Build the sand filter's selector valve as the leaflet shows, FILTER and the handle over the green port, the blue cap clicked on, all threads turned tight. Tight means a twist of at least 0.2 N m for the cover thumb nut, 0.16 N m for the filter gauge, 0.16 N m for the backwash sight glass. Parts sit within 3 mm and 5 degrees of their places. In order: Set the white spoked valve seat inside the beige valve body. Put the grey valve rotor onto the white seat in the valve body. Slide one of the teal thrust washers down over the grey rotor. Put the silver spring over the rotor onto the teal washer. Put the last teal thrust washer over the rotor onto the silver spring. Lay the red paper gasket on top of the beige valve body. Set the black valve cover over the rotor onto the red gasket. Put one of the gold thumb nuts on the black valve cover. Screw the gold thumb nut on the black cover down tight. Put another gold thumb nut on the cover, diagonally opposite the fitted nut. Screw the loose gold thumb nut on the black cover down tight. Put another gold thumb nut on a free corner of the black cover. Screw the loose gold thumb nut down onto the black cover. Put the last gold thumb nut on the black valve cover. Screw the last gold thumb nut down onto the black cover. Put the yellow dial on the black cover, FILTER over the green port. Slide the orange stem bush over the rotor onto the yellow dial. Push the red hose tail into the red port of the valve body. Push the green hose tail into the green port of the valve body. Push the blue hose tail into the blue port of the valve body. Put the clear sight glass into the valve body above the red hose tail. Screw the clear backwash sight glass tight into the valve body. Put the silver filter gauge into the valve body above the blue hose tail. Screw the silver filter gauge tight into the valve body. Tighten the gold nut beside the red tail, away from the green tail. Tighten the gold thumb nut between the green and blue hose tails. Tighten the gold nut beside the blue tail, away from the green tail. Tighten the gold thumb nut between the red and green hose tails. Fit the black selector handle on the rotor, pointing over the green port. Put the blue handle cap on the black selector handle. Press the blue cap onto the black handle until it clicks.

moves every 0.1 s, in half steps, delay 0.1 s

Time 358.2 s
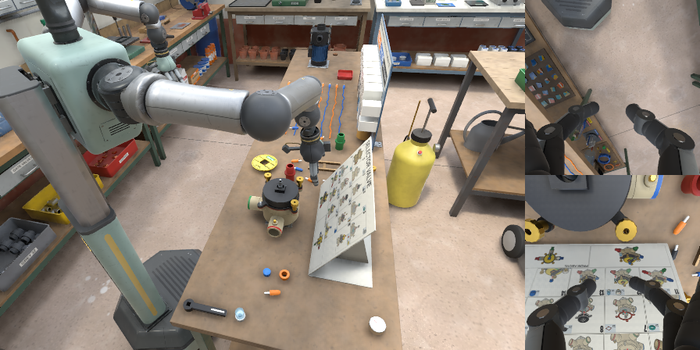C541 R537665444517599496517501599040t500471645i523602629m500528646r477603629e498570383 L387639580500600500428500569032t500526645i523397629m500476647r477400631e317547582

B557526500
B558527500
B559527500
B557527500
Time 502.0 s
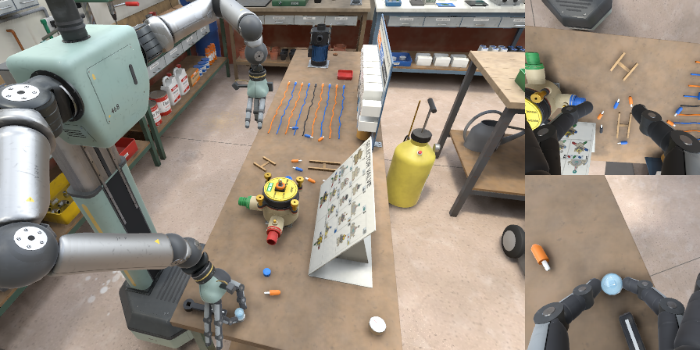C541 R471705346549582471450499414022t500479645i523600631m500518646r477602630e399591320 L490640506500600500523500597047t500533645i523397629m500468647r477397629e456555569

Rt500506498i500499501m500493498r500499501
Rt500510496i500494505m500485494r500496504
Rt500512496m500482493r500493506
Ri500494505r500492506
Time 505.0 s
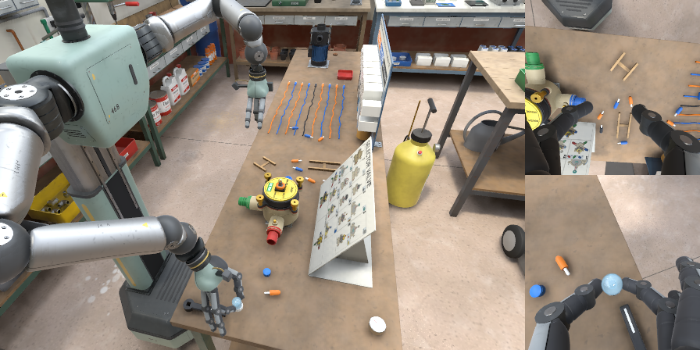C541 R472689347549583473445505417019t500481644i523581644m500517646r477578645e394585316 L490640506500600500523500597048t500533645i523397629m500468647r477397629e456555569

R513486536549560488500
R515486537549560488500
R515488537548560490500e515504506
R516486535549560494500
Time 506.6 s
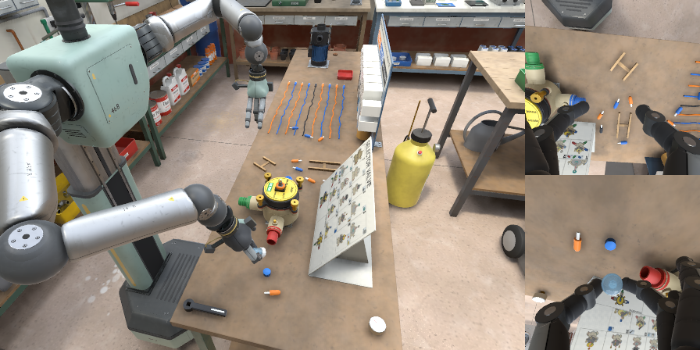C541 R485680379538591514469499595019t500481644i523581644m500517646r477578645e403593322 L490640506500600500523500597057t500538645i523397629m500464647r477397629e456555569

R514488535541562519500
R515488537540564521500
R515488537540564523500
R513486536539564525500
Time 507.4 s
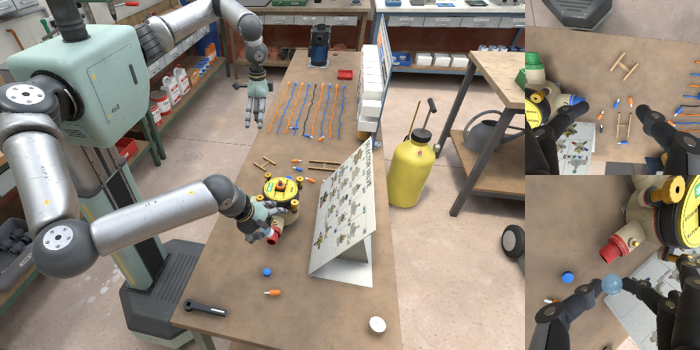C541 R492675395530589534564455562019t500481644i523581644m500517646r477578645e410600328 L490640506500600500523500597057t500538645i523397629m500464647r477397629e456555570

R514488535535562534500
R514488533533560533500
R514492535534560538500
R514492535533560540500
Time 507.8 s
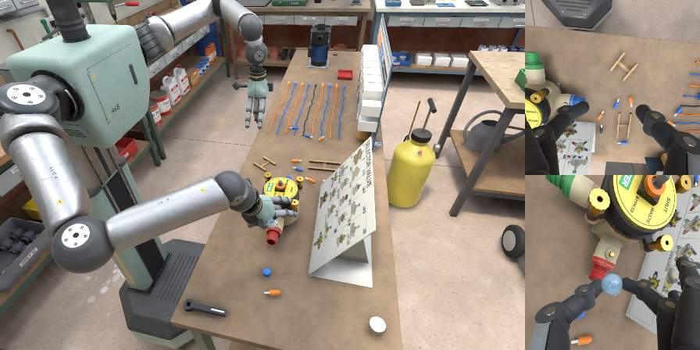C541 R496673403526586543593465515019t500481644i523581644m500517646r477578645e415604333 L490640506500600500523500597057t500538645i523397629m500464647r477397629e456555570

R514494535529556539500
R514502535523546531500
R512514532517532523500
R507524520509516513500
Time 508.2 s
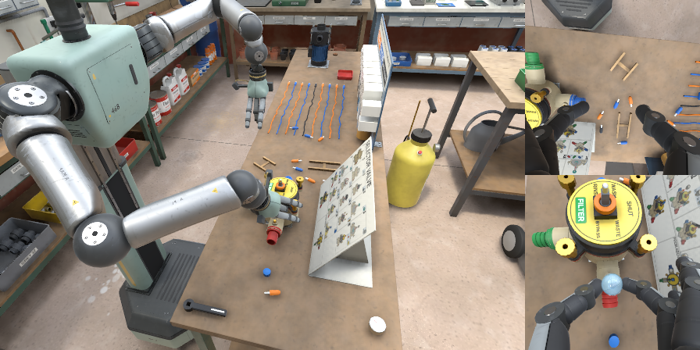C541 R499672411522583551595493471019t500481644i523581644m500517646r477578645e419608339 L490640506500600500523500597057t500538645i523397629m500464647r477397629e456555570

R500528506
R496520499
hold
hold
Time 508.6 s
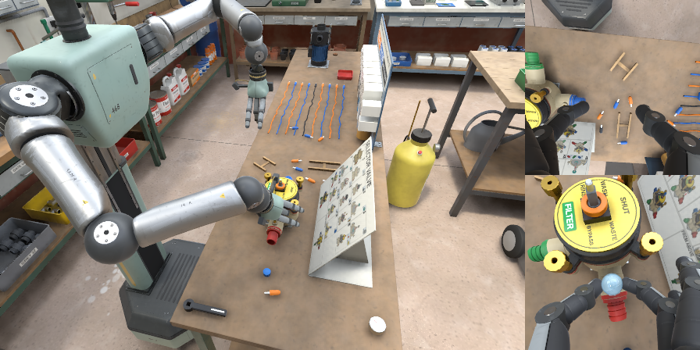C541 R500678414520582553593500464019t500481644i523581644m500517646r477578645e420611342 L490640506500600500523500597057t500538645i523397629m500464647r477397629e456555570

R498498499500502500500
hold
hold
R494504498
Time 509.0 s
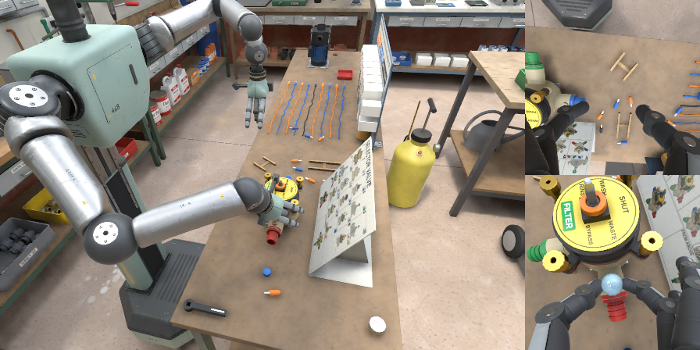C541 R500678413521582553593500463019t500481644i523581644m500517646r477578645e420612342 L490640506500600500523500597057t500538645i523397629m500464647r477397629e456555570

R492512498
R494514498
R496510499
R496506499
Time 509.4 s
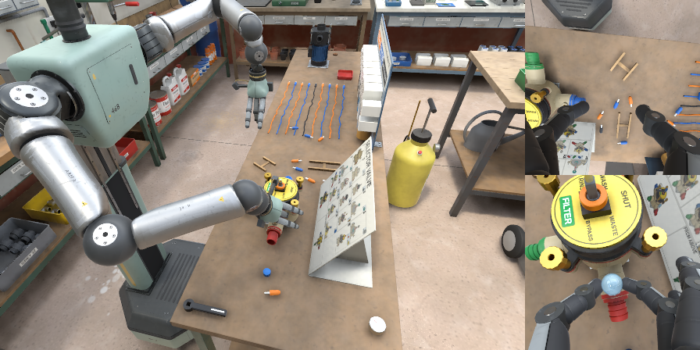C541 R499680413521582553593500463019t500481644i523581644m500517646r477578645e419612342 L490640506500600500523500597057t500538645i523397629m500464647r477397629e456555570

hold
R498498499
hold
hold
R498502499
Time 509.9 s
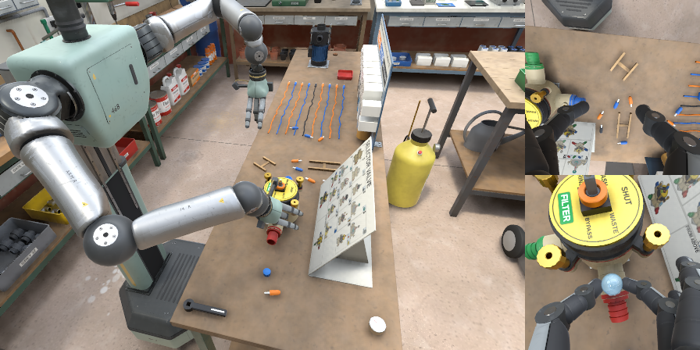C541 R499681413521582553593500463019t500481644i523581644m500517646r477578645e419613342 L490640506500600500523500597057t500538645i523397629m500464647r477397629e456555570

R498504499
R498506501
R498504501
R498506499
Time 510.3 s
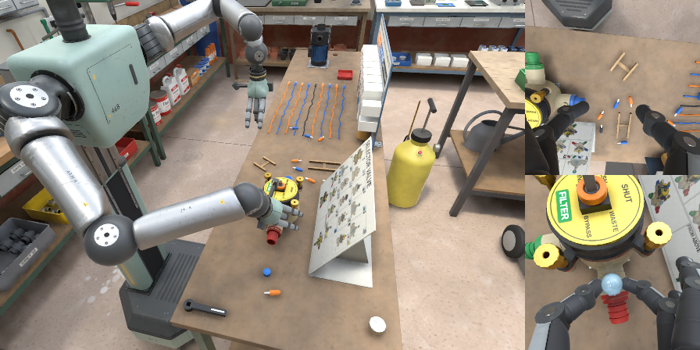C541 R499682413521582553593500463019t500481644i523581644m500517646r477578645e419613342 L490640506500600500523500597057t500538645i523397629m500464647r477397629e456555570

R498504499
R496502499
hold
hold
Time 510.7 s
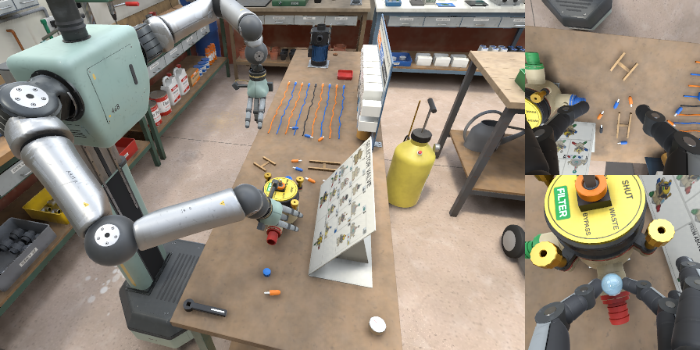C541 R499683413521582553593500463019t500481644i523581644m500517646r477578645e419614342 L490640506500600500523500597057t500538645i523397629m500464647r477397629e456555570

hold
hold
R498500499
R498504499
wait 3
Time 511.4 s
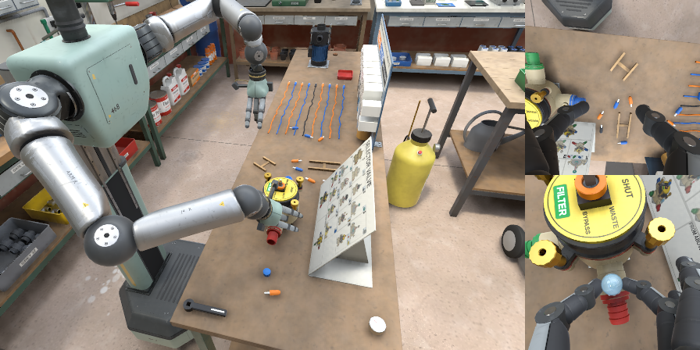C541 R499683413521582553593500463019t500481644i523581644m500517646r477578645e418614342 L490640506500600500523500597057t500538645i523397629m500464647r477397629e456555570

R498500501t500505499m500491497
Rt500501500m500500501
Rt500499500m500501500
hold
R500500500t500499500m500500499
Rt500499500m500501500
R498498499t500498500m500502500
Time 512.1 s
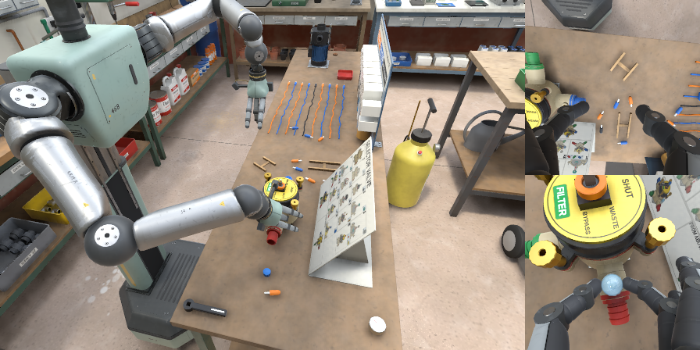C541 R499684413521582553593500463022t500479644i523581644m500519646r477578645e419614342 L490640506500600500523500597057t500538645i523397629m500464647r477397629e456555570

hold
R498498499504496499500m500501500
R497502497524482496500t500499500i500504498m500501500r500504498
R498504493544468491500t500498500i500512493m500502500r500513493
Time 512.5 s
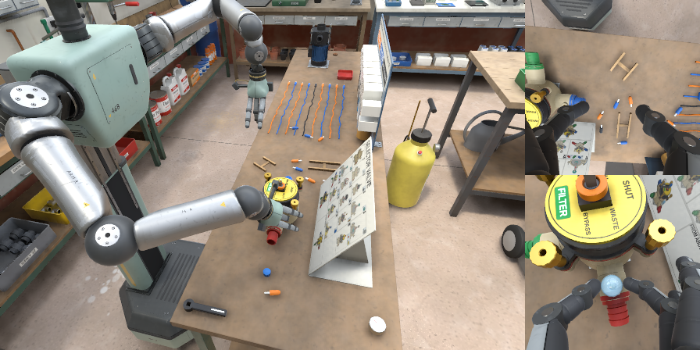C541 R499683414520580556594501466026t500477645i523581644m500521646r477578645e419614342 L490640506500600500523500597057t500538645i523397629m500464647r477397629e456555570

R501506490552464489500i500516489r500514492e525498525
R502504494550468490500i500514490r500514492e552484545
R501500496535476493500r500511492
R501496498516490496500i500507495m500501500r500510493
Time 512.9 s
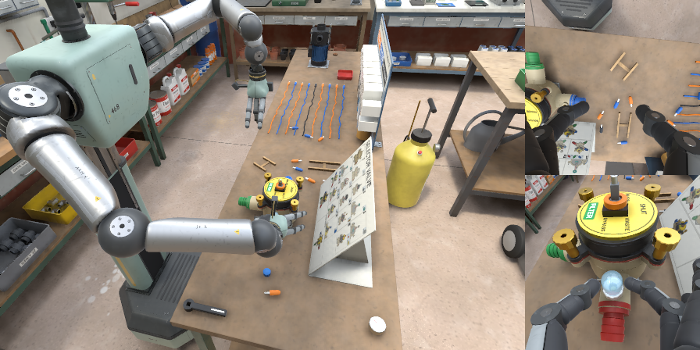C541 R499685413507554584599502490029t500476645i523596634m500522646r477593636e423614347 L490640506500600500523500597057t500538645i523397629m500464647r477397629e456555570

R496496501505498497500r500507494
Ri500503497r500505496
hold
R498498499i500503497r500503497
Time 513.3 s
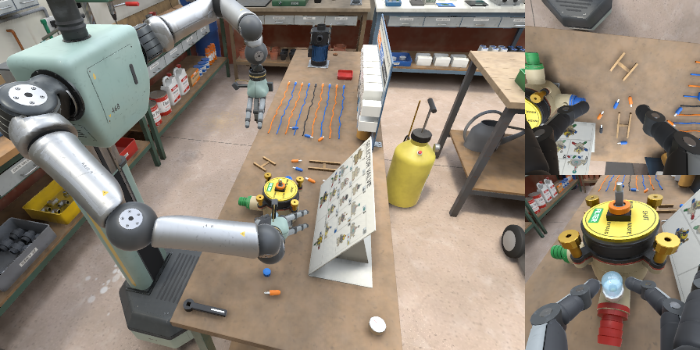C541 R499684413506550586600501493030t500475645i523600632m500523646r477600631e426613350 L490640506500600500523500597057t500538645i523397629m500464647r477397629e456555570

Rt500501500i500503497r500502498
R498498499t500504500m500496500
R496496499499502502500
Rt500504500
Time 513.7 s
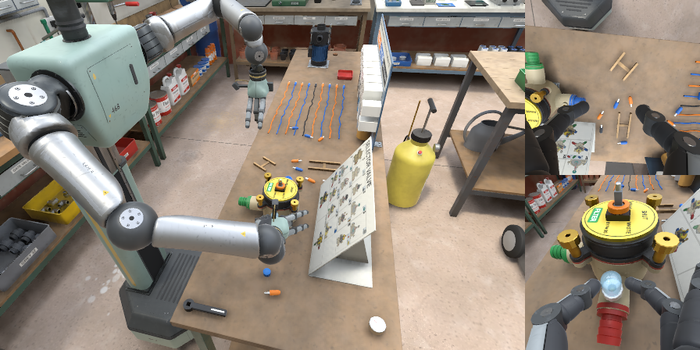C541 R499684413506550586600501492027t500477645i523599632m500522646r477600631e427612350 L490640506500600500523500597057t500538645i523397629m500464647r477397629e456555570

R494498500500502500500t500501500m500499500
R493500502500520500500t500502499i500503497m500497499r500502498
R491500504500540500500t500506498i500501499m500491497r500499501
R490498499501552498500t500510497i500497502m500486495r500496504
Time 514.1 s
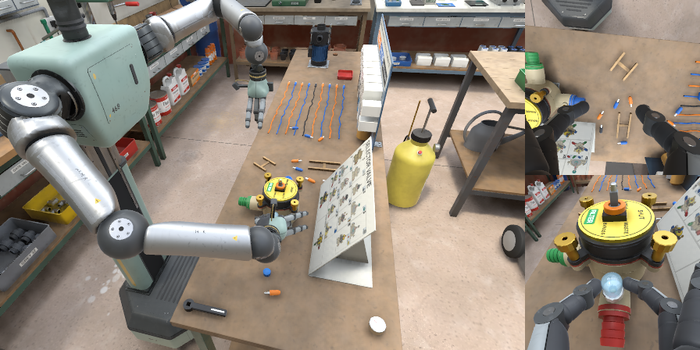C541 R499684413514551585598502482023t500479644i523598633m500519646r477600632e422615347 L490640506500600500523500597057t500538645i523397629m500464647r477397629e456555570

R490494499501554498500i500495504r500493505
R491494502501566498500i500495504m500485495r500493506e382552476
R492494506501580498500i500497502m500484494r500493505
R490492506502584499500t500508497i500498502r500493504
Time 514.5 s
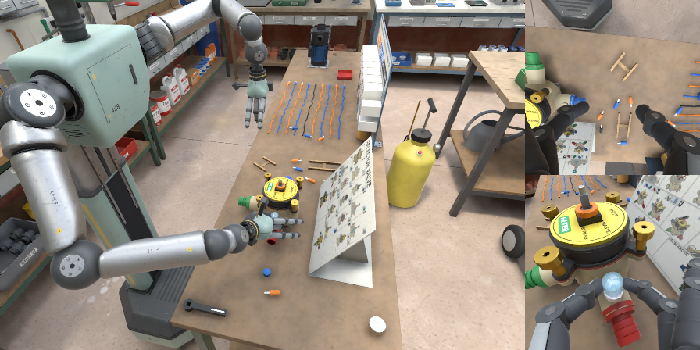C541 R498685413550552570581501442019t500481644i523592638m500518646r477593637e396628339 L490640506500600500523500597057t500538645i523397629m500464647r477397629e456555570

R491492504502568499500r500493504
R495492503502546499500t500505499m500490497r500498501
R496494501501524498500t500501500i500501500m500498500r500504498
R500494500501490498500t500499500m500501500
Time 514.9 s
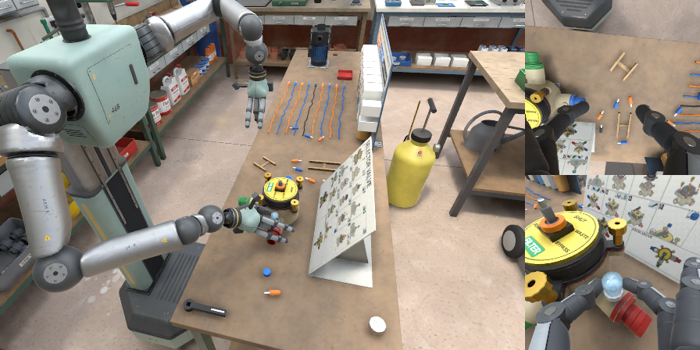C541 R498685413574552542549501413020t500481644i523589640m500518646r477587641e379638343 L490640506500600500523500597057t500538645i523397629m500464647r477397629e456555570

R505498495499442498500
R506502491498414499500t500499499m500501499r500501499e604436467
R505504489499414502500t500499500
R504502491501422502500t500499500m500501500
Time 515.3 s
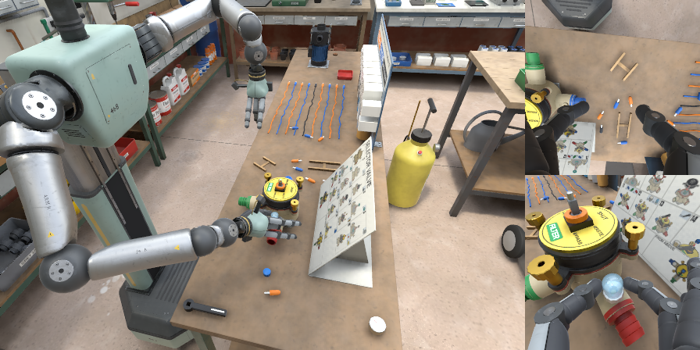C541 R499684413551551569580500440023t500479644i523591639m500520646r477591639e389632339 L490639506500600500523500597057t500538645i523397629m500464647r477397629e457555569

R503500497501428502500t500499501i500512491m500498501r500512491
R502498499499438502500t500501500m500498500r500511491
R503496497498454501500t500506499i500506495m500492498r500506495
R503494497498474499500t500511497i500498501m500486495r500498502
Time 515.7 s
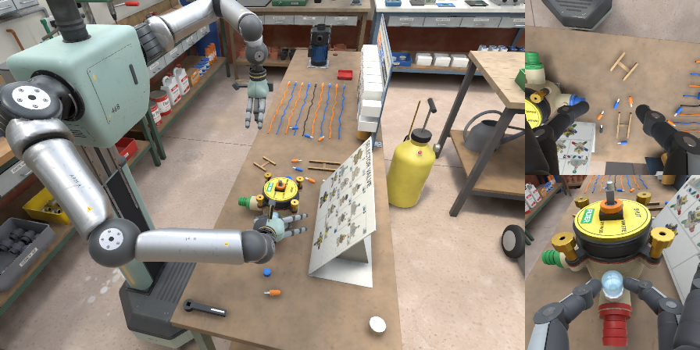C541 R499685413513550586599501485024t500478645i523600632m500519646r477600632e417619345 L490640506500600500523500597057t500538645i523397629m500464647r477397629e456555569

R496496501500498500500t500511496i500494505m500485494r500495504
R491498502500524500500t500512496i500495504r500495504
R489496501500542500500i500496503m500487495r500494504
R489494501500550500500i500497502m500486495
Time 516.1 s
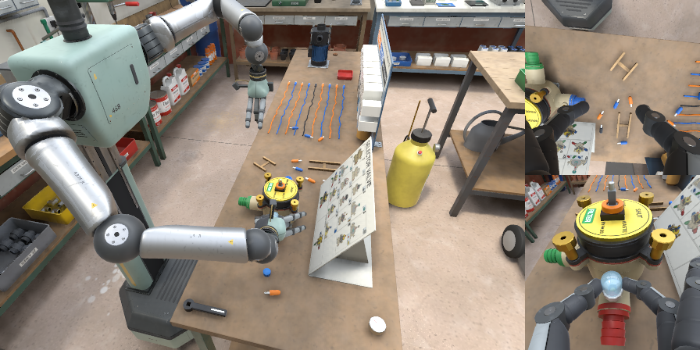C541 R499685413517551585598501480019t500480644i523593637m500517646r477594637e419618346 L490640506500600500523500597057t500538645i523397629m500464647r477397629e456555570

R491494502500554500500i500497502m500485495r500496502
R493494504501568498500t500509497r500495503e381554481
R492494508501584498500i500498501m500484494r500494504
R490492508502584499500i500498501r500493504
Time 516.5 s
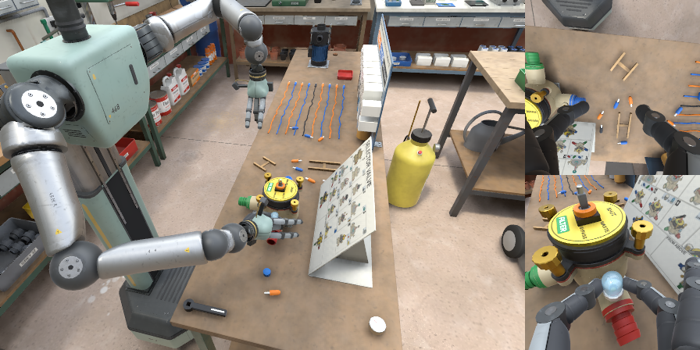C541 R498685413552552568579500439019t500481644i523589640m500518646r477588640e395630339 L490640506500600500523500597057t500538645i523397629m500464647r477397629e456555570

R493490504504566499500
R497492503502542499500t500505498m500492497r500499500
R498492501501518498500t500500499i500501499m500499500r500504498
R501492498501482496500t500499500m500501500e521482485
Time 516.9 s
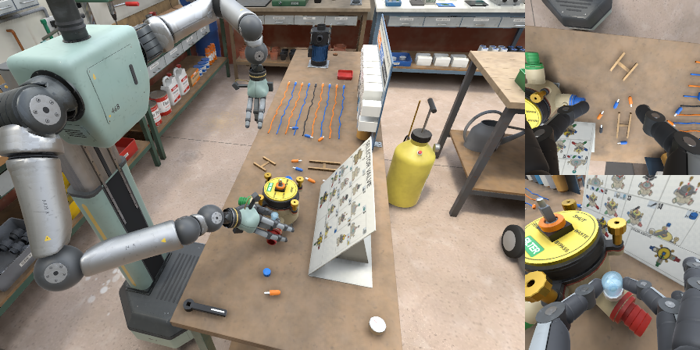C541 R498685413574552542549501413020t500481644i523587641m500518646r477582643e378640344 L490640506500600500523500597057t500538645i523397629m500464647r477397629e456555570

R505498495501434498500e574448463
R506504491499412502500t500499500m500500499
R505504489499416504500t500498500m500501499
R504504493499424502500t500498500m500502500
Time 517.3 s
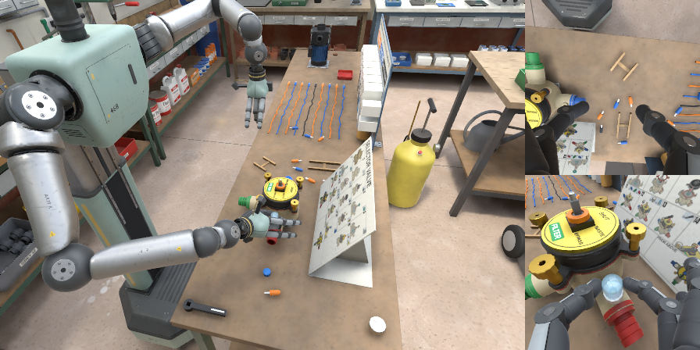C541 R499684413549551571582500443023t500479645i523588640m500519646r477587641e390632339 L490640506500600500523500597057t500538645i523397629m500464647r477397629e457555569

R503500495499432502500t500501500i500514489m500500501r500516488
R501498498499440502500t500505499i500512491m500493499r500514489
R501496496499456502500t500509497i500505496m500487496r500507495
R501496496498478501500t500511497i500494504m500484494r500497502
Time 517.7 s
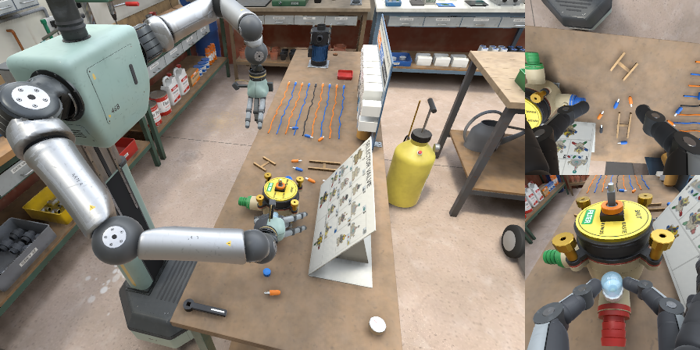C541 R499684413512550586599501486022t500479645i523598632m500518646r477598633e418619346 L490640506500600500523500597057t500538645i523397629m500464647r477397629e456555569

R494498498498500501500i500494505r500494505
R490498499500526500500t500512496i500493504r500494505
R488498499500544500500i500493504r500493505
R490496499500550500500i500493504r500495503
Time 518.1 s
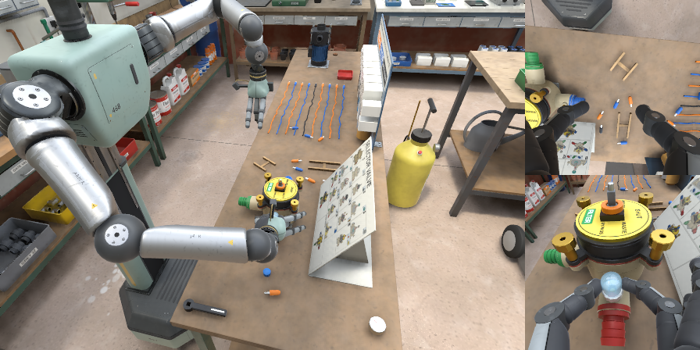C541 R499684413517551585598501479019t500480644i523591638m500517646r477593637e419618347 L490640506500600500523500597057t500538645i523397629m500464647r477397629e456555570

R491496502501554498500t500510497i500494503m500485495e394552470
R491496504501566498500
R490494506502582499500t500509497i500495503m500485494
R490492506502580499500
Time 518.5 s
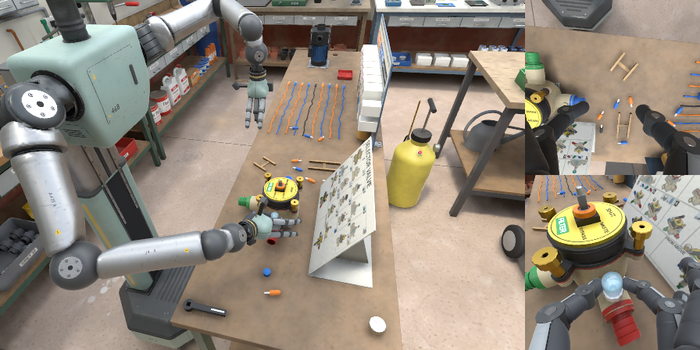C541 R498685413552552568579500439019t500481645i523584641m500518646r477584643e394631340 L490640506500600500523500597057t500538645i523397629m500464647r477397629e456555570

R493492504502564499500
R495492503502542499500t500505498i500499500m500492497r500503498
R496492501501520498500t500501500i500501499m500499500r500501500
Rt500499500i500502499m500501500
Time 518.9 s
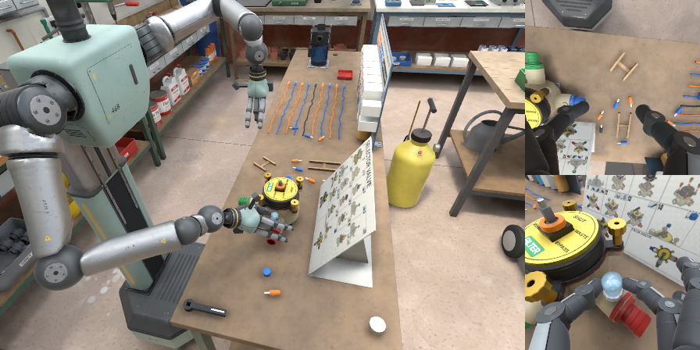C541 R498685413574552542549501413020t500480645i523581643m500518646r477584643e378641345 L490640506500600500523500597057t500538645i523397629m500464647r477397629e456555570

R498494499i500502499
Rt500499500m500501500
Rm500501500r500499500
Rt500498500i500504498m500503500r500503498
Rt500497500r500502499
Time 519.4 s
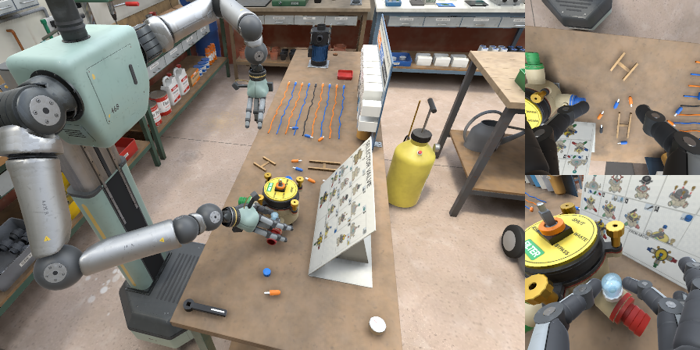C541 R498684413575551541548500412024t500478645i523583642m500520647r477583643e377641345 L490640506500600500523500597057t500538645i523397629m500464647r477397629e457555569

R498500499500496500500r500504498
R502502499500460500500t500499500i500506497r500506496
R506506493498418501500i500510494r500508494e597440459
R505504487499410502500i500510493r500510493e627430471
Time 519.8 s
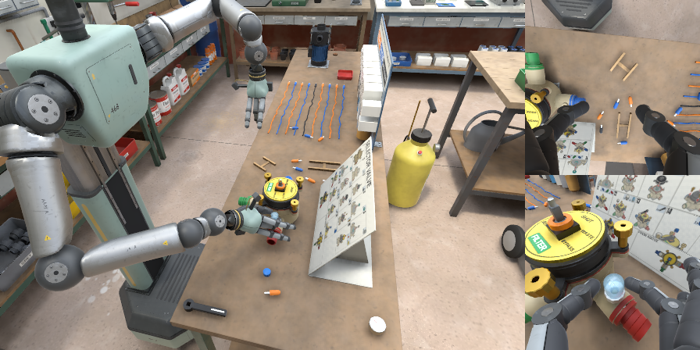C541 R498684414566551555565500424029t500476645i523589639m500522647r477589640e380639344 L490640506500600500523500597057t500538645i523397629m500464647r477397629e457555569

R505502487501422504500i500510493r500508494
R503498495499428502500t500502500i500508493m500499500r500512490
R502494499499436502500t500505500m500495500
R502494501499444502500t500503499i500501499m500495499r500507494
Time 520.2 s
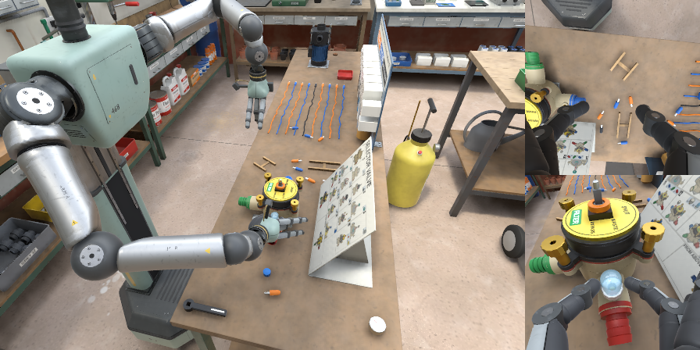C541 R499685413524551583596501471027t500476645i523601631m500522647r477596635e407625342 L490640506500600500523500597057t500538645i523397629m500464647r477397629e457555569

R503494497499464502500t500502500i500503498m500498500r500505495e606430552
R501492496500484500500t500502499m500497499
R494498498498510499500t500506498i500502498m500492497r500502498
R489500503498532499500t500510497i500496503m500486495r500499501
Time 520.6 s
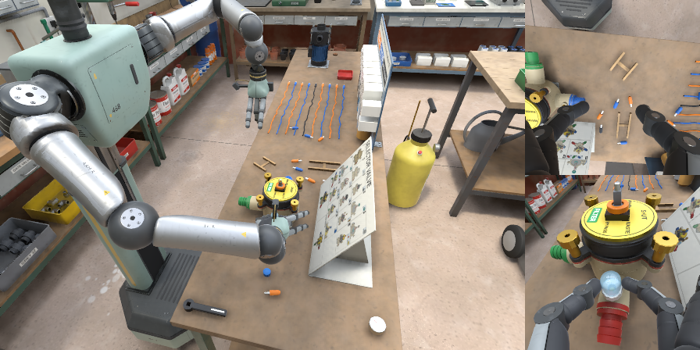C541 R500684413506550586600502492022t500478645i523601630m500518646r477598633e427613350 L490640507500600500523500597057t500538645i523397629m500464647r477397629e456555570

R488498499500546500500t500511496i500494505m500485494r500496503
R490498499500552500500i500494505m500484494r500494504
R491500502501558498500i500494505r500494504e387552473
R490500506501574498500i500493505r500493504e376556484
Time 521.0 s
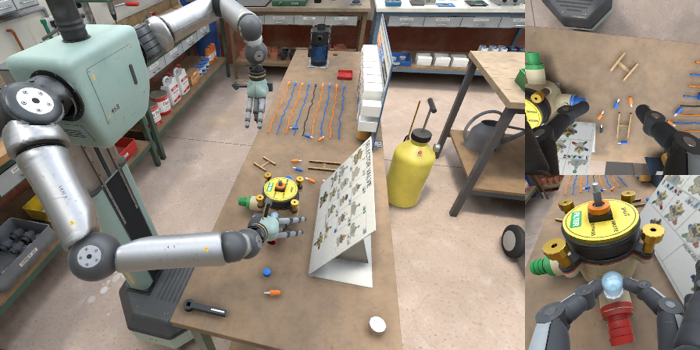C541 R499685413535552578591501459019t500481644i523596634m500518646r477593637e406625341 L490640506500600500523500597057t500538645i523397629m500464647r477397629e456555570

R490498508501584498500i500493505r500493504e380562508
R490496506502574499500t500509497i500493504m500485494r500493504e405560531
R493498504502554499500t500507498m500488496e439548538
R496498501502530501500t500503499i500501500m500495498r500501500
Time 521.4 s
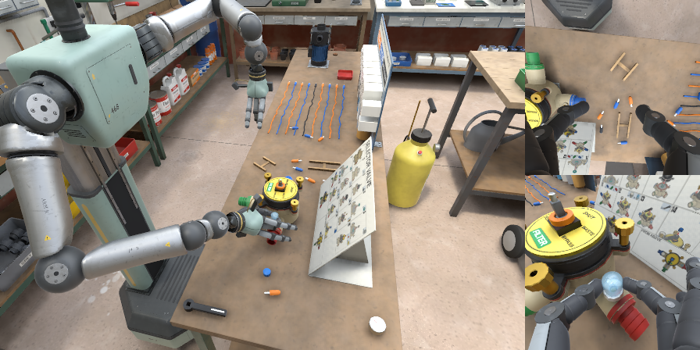C541 R498685413570552550558500418019t500481644i523588640m500518646r477586641e382637342 L490639506500600500523500597057t500538645i523397629m500464647r477397629e456555570

R496498499500508500500t500499500i500505497m500500499r500504498
R501498496501464498500m500501500
R506500493500422500500t500499500
R507500489499412502500t500498500i500504497r500501499
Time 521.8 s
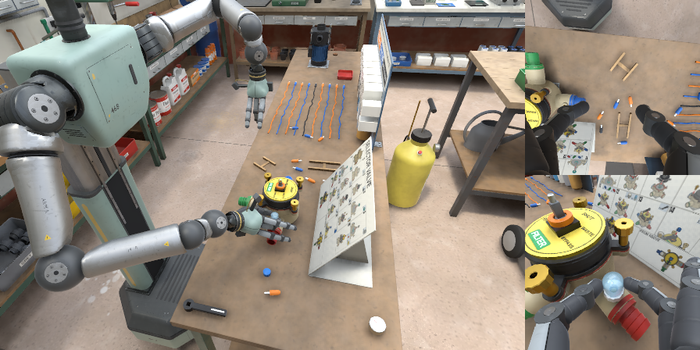C541 R498685413565551556566500425023t500480644i523589640m500520646r477588640e381638343 L490640506500600500523500597057t500538645i523397629m500464647r477397629e457555569

R506498491501420502500t500498500i500504497m500501500
R505498495501428502500t500499500i500514489m500499500r500514489
R505494497499438502500t500501500m500497499r500514490
R502492499499448502500t500505499i500510492m500491497r500509494e638416557
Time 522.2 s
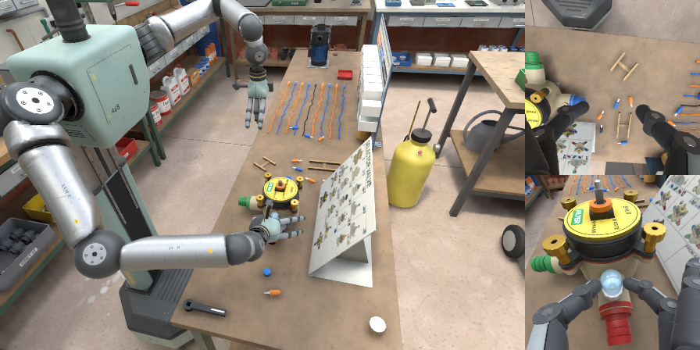C541 R499685413523550583596501473025t500478644i523594636m500520646r477594636e408625343 L490640506500600500523500597057t500538645i523397629m500464647r477397629e457555569

R501492498500466500500t500509497i500500499m500486495r500495503e598432546
R499494496498486499500t500510497i500494505m500484494r500494505e545464524
R492498500498512499500t500510497i500494505m500486495r500494505
R489498501500534500500i500494505r500493504
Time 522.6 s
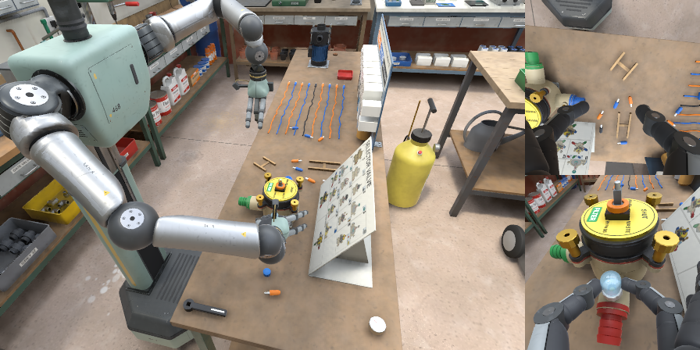C541 R500684413507551586600502491019t500479644i523597634m500516645r477595635e426613350 L490640507500600500523500597057t500538645i523397629m500464647r477397629e456555570

R487498501500546500500t500510497i500494505r500493505
R489498501500552500500i500494504r500493504
R491498504500560500500m500485494r500493504
R490498508501576498500e375558488
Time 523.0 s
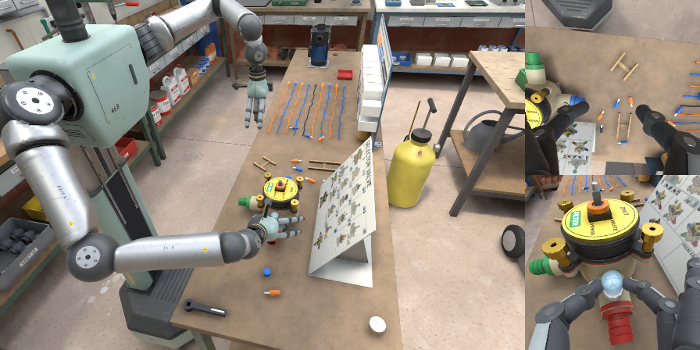C541 R499685413535552578591501458019t500481644i523590639m500518646r477588640e405625341 L490639506500600500523500597057t500538645i523397629m500464647r477397629e456555570

R489498510501584498500t500508497i500496502r500493504e380560508
R490496506502574499500i500496503r500494503e408560530
R493496504502552499500t500506498i500497502m500488496r500496502
R495498503502528499500t500502500i500501499m500496499r500501499
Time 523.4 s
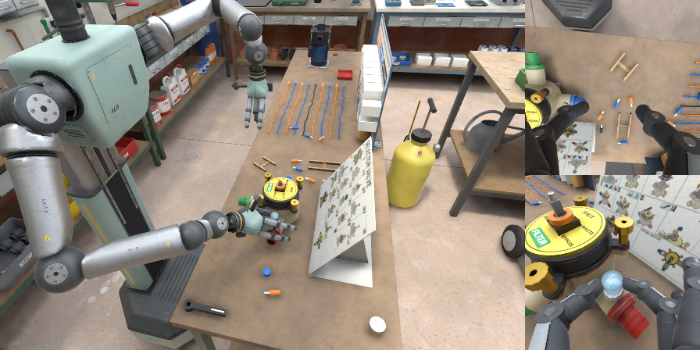C541 R498685413570552549558500418019t500481644i523587641m500518646r477581644e382637342 L490640506500600500523500597057t500538645i523397629m500464647r477397629e456555570

R498496499501504498500t500499500i500502498m500500499r500504498
R503498497500460500500i500501499m500500499
R508500494500422500500t500499500i500501499m500500499
R507500489499414502500t500498500i500501500m500499500
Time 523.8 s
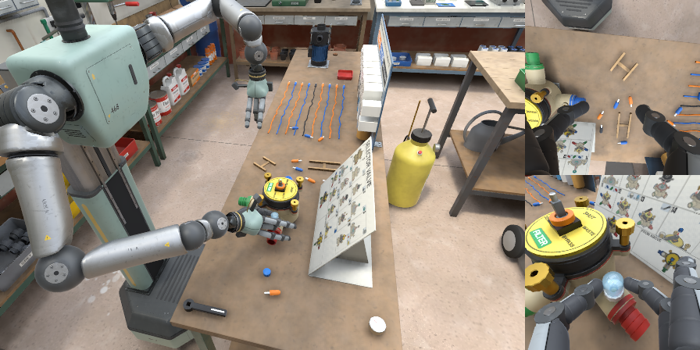C541 R498685413563552558568500426022t500480644i523583644m500520646r477583643e382638342 L490639506500600500523500597057t500538645i523397629m500464647r477397629e457555569

R506498491501422502500t500498500m500501500
R505496495501428502500i500522484m500500501r500519487
R502494499499438502500i500520485m500501500
R502494499499448502500t500504499i500515489m500494499r500514490e637414560
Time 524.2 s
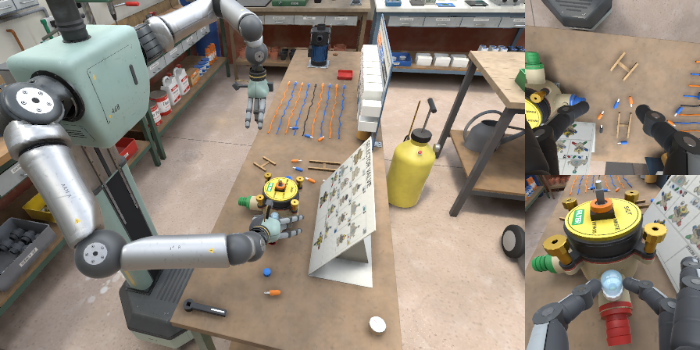C541 R499685413522550584596502474025t500478644i523591638m500520646r477592638e408625343 L490640506500600500523500597057t500538645i523397629m500464647r477397629e456555569

R503494497499468502500t500508498i500503498m500488496r500500499
R501494496498490499500t500501501i500503497m500501501r500502498
R491500502498514499500t500501500m500499500
R489498501500536500500t500505498i500501499m500494498r500501500e408552447
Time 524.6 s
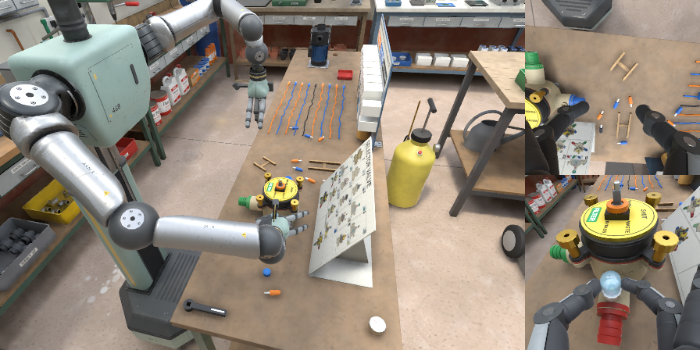C541 R500684413507551586600502491022t500478645i523599632m500518646r477599632e426613351 L490640507500600500523500597057t500538645i523397629m500464647r477397629e456555570

R490498499500548500500t500509497i500497502m500486495r500494505
R489498501501552498500t500509497i500494504m500485494r500494505
R491498504501562498500t500508498i500494505m500484494r500494505
R490498506501578498500t500508498i500496503m500484494r500494505
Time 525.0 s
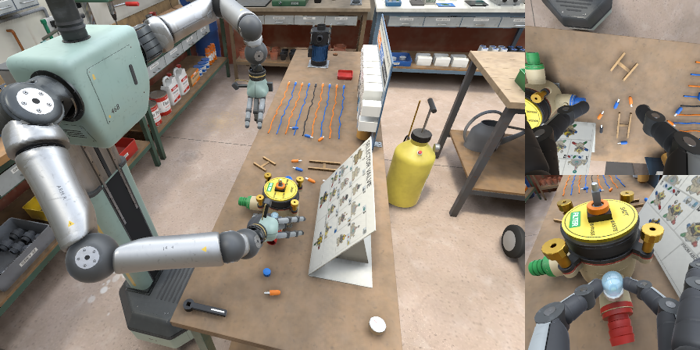C541 R499685413536551578590501457019t500481644i523592638m500518646r477596634e405625340 L490640506500600500523500597057t500538645i523397629m500464647r477397629e456555570

R490498508501584498500r500493505
R490496506502570499500i500498501
R493496504502548499500t500506498i500499500m500489496r500498501
R496498501502526501500t500501500i500501500m500496499r500503498
